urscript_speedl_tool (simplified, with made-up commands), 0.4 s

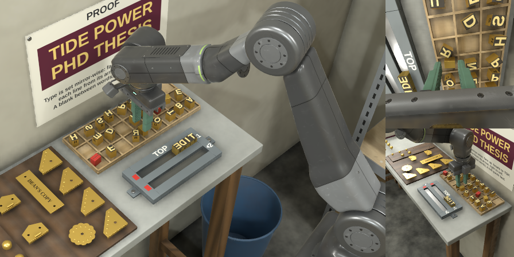R -34 1097 1086, 0 100 0, -67 0 75, 28. Camera 1149, 6 71 70, 100 -8 0

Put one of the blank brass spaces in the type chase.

speedl(in_tool([0.002, 0.003, 0.040, 0.01, 0.00, 0.16]), a=5)
rq_move(190)
